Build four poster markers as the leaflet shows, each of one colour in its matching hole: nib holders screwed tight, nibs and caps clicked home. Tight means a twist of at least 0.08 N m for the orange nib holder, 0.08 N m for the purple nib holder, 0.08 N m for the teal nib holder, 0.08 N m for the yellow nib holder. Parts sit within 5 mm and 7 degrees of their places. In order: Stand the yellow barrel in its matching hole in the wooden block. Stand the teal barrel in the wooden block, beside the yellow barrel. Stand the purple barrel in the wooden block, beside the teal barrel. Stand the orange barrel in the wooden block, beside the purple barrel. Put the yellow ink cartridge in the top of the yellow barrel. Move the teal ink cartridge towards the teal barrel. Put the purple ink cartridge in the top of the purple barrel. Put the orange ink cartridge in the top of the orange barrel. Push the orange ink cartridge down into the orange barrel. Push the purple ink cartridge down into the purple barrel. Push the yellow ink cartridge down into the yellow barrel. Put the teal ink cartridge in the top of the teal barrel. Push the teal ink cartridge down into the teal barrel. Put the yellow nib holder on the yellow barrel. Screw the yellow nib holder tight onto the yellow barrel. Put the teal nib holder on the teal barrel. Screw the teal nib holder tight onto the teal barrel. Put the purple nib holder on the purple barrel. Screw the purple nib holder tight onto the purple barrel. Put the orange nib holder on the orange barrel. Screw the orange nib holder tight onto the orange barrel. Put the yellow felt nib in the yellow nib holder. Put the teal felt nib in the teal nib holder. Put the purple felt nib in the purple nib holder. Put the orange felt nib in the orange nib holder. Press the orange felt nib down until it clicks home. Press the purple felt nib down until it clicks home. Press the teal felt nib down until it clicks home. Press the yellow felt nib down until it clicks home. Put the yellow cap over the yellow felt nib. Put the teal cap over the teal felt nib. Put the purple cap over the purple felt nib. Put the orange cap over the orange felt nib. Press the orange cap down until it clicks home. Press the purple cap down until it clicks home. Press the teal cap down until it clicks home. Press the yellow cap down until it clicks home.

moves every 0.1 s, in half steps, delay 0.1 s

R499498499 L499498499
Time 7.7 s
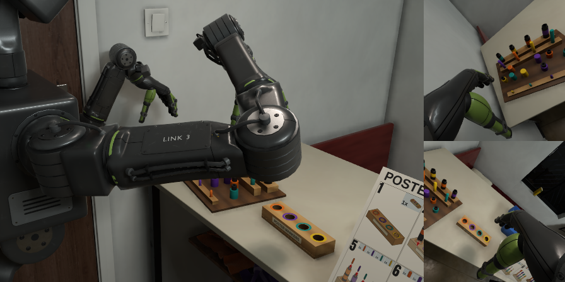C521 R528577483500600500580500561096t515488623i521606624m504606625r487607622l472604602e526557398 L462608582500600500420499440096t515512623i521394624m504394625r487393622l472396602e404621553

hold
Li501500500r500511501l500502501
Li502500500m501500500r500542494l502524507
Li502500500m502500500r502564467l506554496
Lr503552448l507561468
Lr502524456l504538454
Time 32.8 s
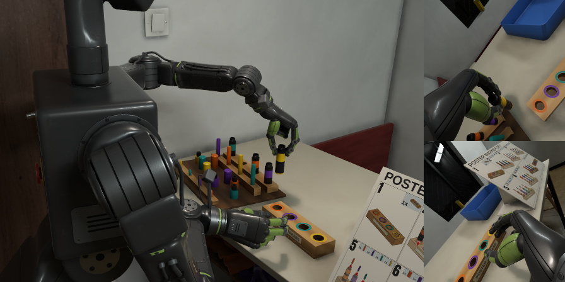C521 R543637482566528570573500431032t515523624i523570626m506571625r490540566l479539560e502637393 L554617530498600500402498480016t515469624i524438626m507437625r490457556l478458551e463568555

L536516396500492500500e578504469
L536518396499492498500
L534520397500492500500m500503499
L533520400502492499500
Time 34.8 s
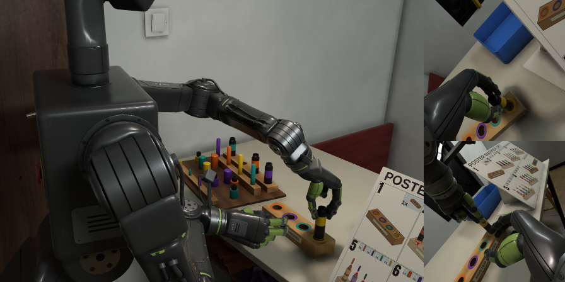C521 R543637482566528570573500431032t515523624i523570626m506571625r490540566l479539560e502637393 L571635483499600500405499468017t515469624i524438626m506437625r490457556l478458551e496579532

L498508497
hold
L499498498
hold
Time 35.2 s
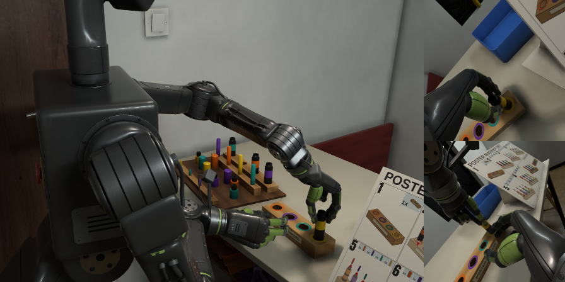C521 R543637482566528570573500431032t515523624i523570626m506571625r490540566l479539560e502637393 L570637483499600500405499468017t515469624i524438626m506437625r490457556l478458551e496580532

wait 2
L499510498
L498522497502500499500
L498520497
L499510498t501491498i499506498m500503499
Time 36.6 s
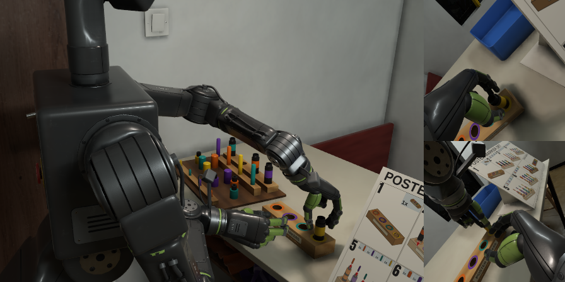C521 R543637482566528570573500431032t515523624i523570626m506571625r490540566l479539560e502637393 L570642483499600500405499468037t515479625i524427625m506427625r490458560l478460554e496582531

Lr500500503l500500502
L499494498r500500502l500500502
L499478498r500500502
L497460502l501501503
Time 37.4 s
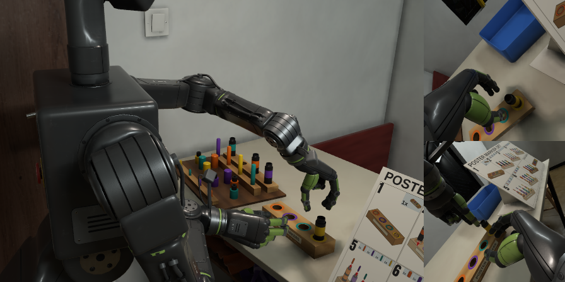C521 R543637482566527570573500432032t515523624i523570626m506571625r490540566l479539560e502637393 L567629491499600500407500464037t515479625i524428625m507428625r490460566l479461559e491575538

L463482598500488500500e435486554
L463486598500488500500e431482552
L463488595500488500500
L462488594500488500500
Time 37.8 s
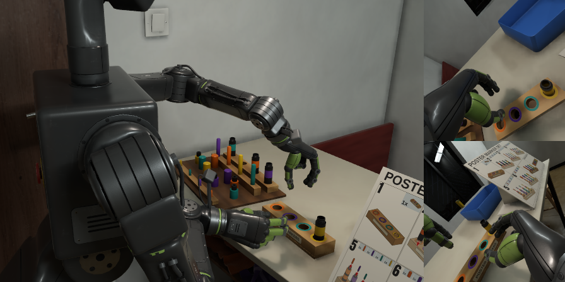C521 R542637482566528570573500432032t515523624i523570626m506571625r490540566l479539560e502638393 L559627513500600500410500456037t515479625i524428625m507428625r490460566l479461560e476572549

L463490595500488500500
L463494595501488502500
L464494597501488502500e435484525
L463492598500488500500
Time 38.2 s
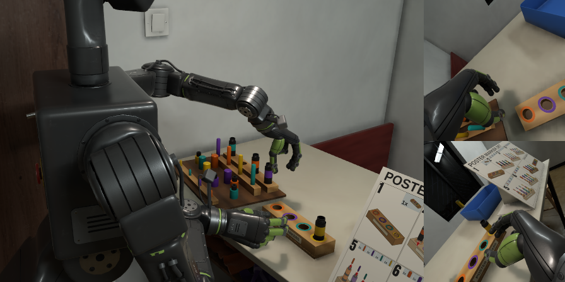C521 R543637482566528570573500432032t515523624i523570626m506571625r490540566l479539560e502638393 L551625534499600500415499448037t515479625i524428625m507428625r490460566l479461560e462570555

L462494596500488500500
L462496596500488500500
L463496595500490500500
L464496597502490499500
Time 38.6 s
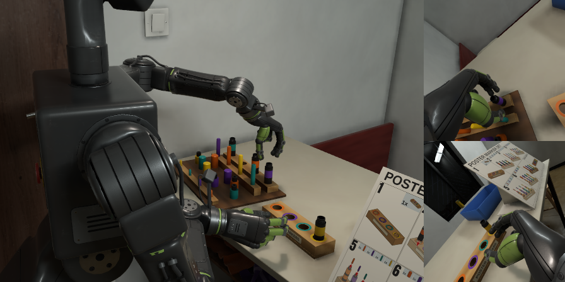C521 R542637482566528570573500432032t515523624i523570626m506571625r490540566l479539560e502637393 L543625556499600499419499441037t515479625i524428625m507428625r490460566l479461560e449569558

L463498595502488499500
L462498596500488500500
L462498596500488500500e468488503
L463498595502488499500
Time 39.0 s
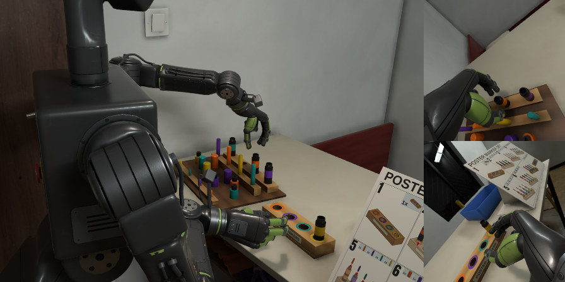C521 R542637482566528570573500432032t515523624i523570626m506571625r490540566l479539560e502637393 L536625577500600499425499434037t515479625i524428625m507428625r490460566l479461560e441567559

L463500595502488499500
L462504596500488500500
L463504595500488500500
L463506595501488502500
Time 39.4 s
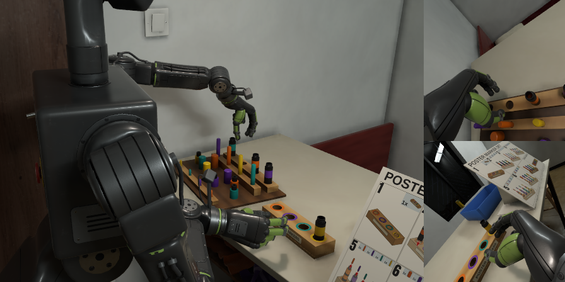C521 R542637482566528570573500432032t515523624i523570626m506571625r490540566l479539560e502637393 L528626598500600499431499428037t515479625i524428625m507428625r490460566l479461560e438567559

L468510587503488501500
L471512575502490499500
L479518551502494499500
L488522525502496499500
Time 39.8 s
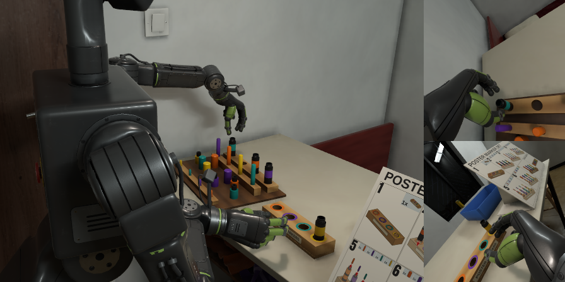C521 R543637482566528570573500432032t515523624i523570626m506571625r490540566l479539560e502637393 L522630615500600499436499423037t515479625i524428625m507428625r490460566l479461560e440569559

L496514508
hold
hold
hold
L499510496
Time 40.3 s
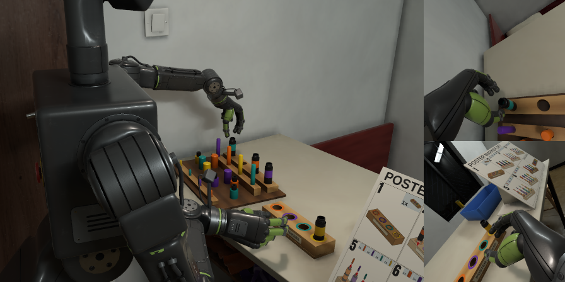C521 R543637482566528570573500431032t515523624i523570626m506571625r490540566l479539560e502637393 L521632616500600500437500423037t515479625i524428625m507428625r490460566l479461560e441570559

L501526494501500502500
L499530496
L499524496
L499518498
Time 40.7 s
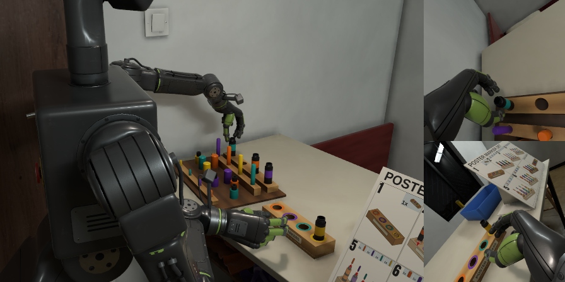C521 R543637482566528570573500431032t515523624i523570626m506571625r490540566l479539560e502637393 L521637616499600500437500423037t515479625i524428625m507428625r490460566l479461560e442572559

L499518498t500494500i500505500m500505500e506500498
L498514497
L499504496t500494500i500505500
L501500497t500495500i500506500m500505500
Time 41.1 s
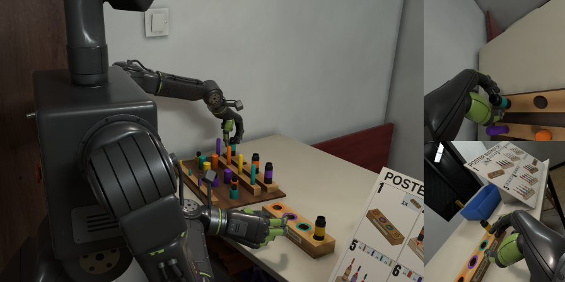C521 R543637482566528570573500431032t515523624i523570626m506571625r490540566l479539560e502638393 L521641616500600500437500422027t515474625i524432625m507432625r490460566l479461560e443572559

Lt500495500i500505500
Lt500495500i500506500m500505500
L498496497t500500499m500505500
Lt500498499i499502499m499500500
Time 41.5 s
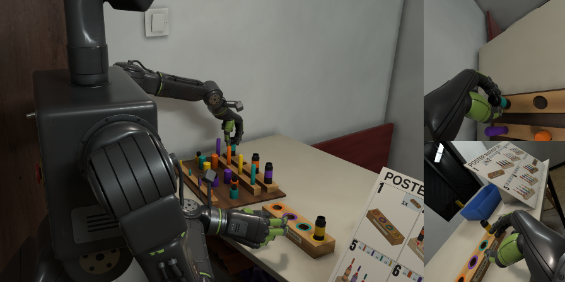C521 R543637482566528570573500431032t515523624i523570626m506571625r490540566l479539560e502638393 L522641616500600500437500423019t515471625i524437626m507436625r490460566l479461560e443572559

Lt501492498i499503499m500501499l500500499
L499494498t501485496i499505498m500503498r500500497l500500497
L499476498t502483496i499507498m500506498
L499452496t501485496i498508498r500500497
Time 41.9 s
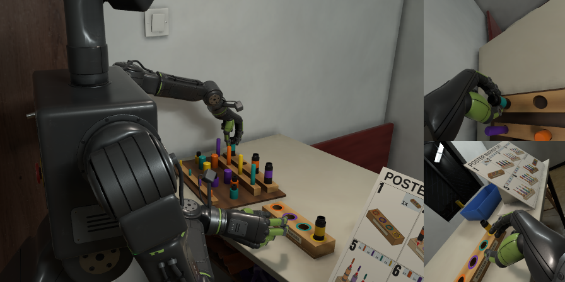C521 R543637482566528570573500431032t515523624i523570626m506571625r490540566l479539560e502638393 L521641616499600500437500423017t515469624i524437626m506436625r490460564l479461558e443572559

L501428487m499507497r500500497l501499497
L506414477500502500500t501487496i498509497
L517420450498504501500m500507497r500500497
L525438423498506501500r500499497l500500498
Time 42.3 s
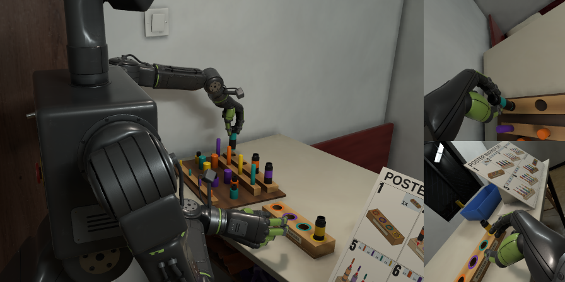C521 R542637482566528570573500431032t515523624i523570626m506571625r490540566l479539560e502638393 L523626613500600500436500423016t515468624i524437626m506437625r490460561l479460555e439567559

L531458404500506500500
L534470397500506500500i499508498m500506498r500499497l500500498
L536480396498506501500e510492500
L536486396498506501500e517492500
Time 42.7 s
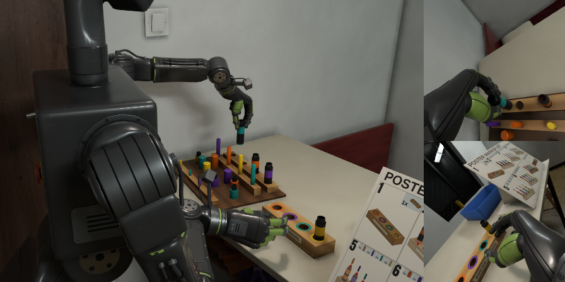C521 R543637482566528570573500431032t515523624i523570626m506571625r490540566l479539560e502637393 L530618593499600500433500426016t515469624i524438626m506437625r490459558l479460552e439565559

L536492396500506500500r500499499l500499499e522496500
L536496393500506500500
L536498396500506500500
L536500396498506501500r500498499l500499499
